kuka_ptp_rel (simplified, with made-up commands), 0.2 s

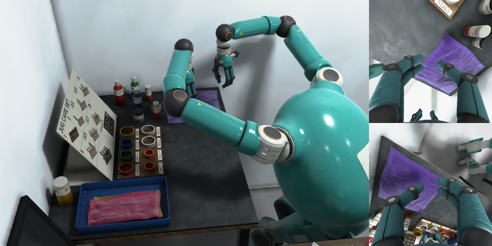R joints 139 61 -82 98 -68 94 81, 507 -101 151, 0 1 -100, -98 22 0, 26, tips 0 -22 145, 12 21 146, -12 21 146. L joints 135 54 -77 84 -73 99 48, 559 95 151, 0 0 -100, 97 -23 1, 27, tips 0 23 146, 12 -22 146, -12 -22 146. Torso joints 304. Base. Camera -345 1166 1110, 51 -60 -61, -77 -63 -3

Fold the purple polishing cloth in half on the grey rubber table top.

R: PTP_REL {A1 0.11, A2 -1.14, A3 -0.52, A4 0.88, A5 -0.07, A6 -1.18, A7 6.40}
R: GRIP(26.9)
R: SET_thumb({thumb_x 0.0, thumb_y -0.9, thumb_z 0.4})
L: PTP_REL {A1 -0.84, A2 -1.39, A3 -0.02, A4 -3.73, A5 -1.23, A6 0.06, A7 -7.27}
L: GRIP(27.2)
